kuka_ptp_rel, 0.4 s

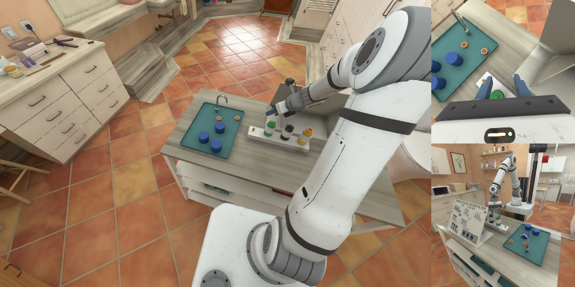R joints 4 25 114 60 30 84, 625 52 1010, 41 40 -82, 67 -74 -3, 47. Torso joints 529. Camera -6 169 1551, 56 15 -81, 26 -96 0

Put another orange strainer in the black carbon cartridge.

PTP_REL {A1 -7.11, A2 11.00, A3 -7.70, A4 8.91, A5 3.36, A6 -14.75}
